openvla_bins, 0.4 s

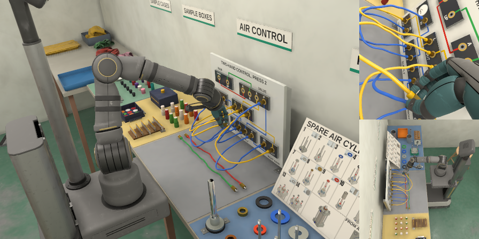R 159 17 1296, 29 87 40, 35 -49 80, 8, tips 12 30 104, 17 51 105, 3 52 105. Base. Camera 881, -12 -87 -48

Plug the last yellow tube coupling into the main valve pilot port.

148 80 134 117 75 83 0 128 128 128 128 128 128 128 128 128 128 128 128
